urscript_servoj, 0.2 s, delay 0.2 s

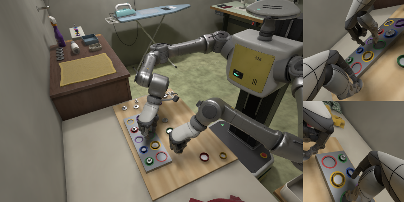R joints 82 38 -64 73 -112 64 -148, 744 -14 77, 0 0 -100, 92 38 0, 18, tips 15 27 134, 17 74 136, 7 47 80, -11 43 71. L joints 62 48 -51 111 53 -78 49, 688 117 74, 0 -1 -100, -93 38 0, 0, tips 17 -38 134, 18 -61 135, 7 -47 75, -11 -44 67. Torso joints 545. Base. Camera 1003 483 713, -38 -68 -62, -84 53 -7
servoj([1.4351, 0.6576, -1.1175, 1.2734, -1.9553, 1.1139, -2.5878]) # right
rq_move(212) # right
set_thumb([0.015, 0.027, 0.134]) # right
set_index([0.017, 0.074, 0.136]) # right
set_middle([0.007, 0.047, 0.080]) # right
set_ring([-0.011, 0.043, 0.071]) # right
servoj([1.0891, 0.8307, -0.8947, 1.9442, 0.9233, -1.3616, 0.8506]) # left
rq_move(255) # left
set_thumb([0.017, -0.038, 0.134]) # left
set_index([0.018, -0.061, 0.135]) # left
set_middle([0.007, -0.047, 0.075]) # left
set_ring([-0.011, -0.044, 0.067]) # left
set_torso([0.545])
set_base([0.000, 0.000, 0.0000])

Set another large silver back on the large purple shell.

servoj([1.3820, 0.8308, -1.0918, 1.3743, -1.9492, 1.1386, -2.5529]) # right
rq_move(226) # right
set_thumb([0.015, 0.031, 0.134]) # right
set_index([0.017, 0.070, 0.135]) # right
set_middle([0.007, 0.047, 0.081]) # right
set_ring([-0.010, 0.043, 0.071]) # right
servoj([1.1785, 0.7050, -0.9291, 1.7847, 0.9441, -1.3347, 0.7673]) # left
set_thumb([0.017, -0.049, 0.130]) # left
set_index([0.019, -0.050, 0.131]) # left
set_middle([0.007, -0.047, 0.071]) # left
set_ring([-0.011, -0.045, 0.062]) # left
set_torso([0.544])
set_base([0.000, 0.000, 0.0002])
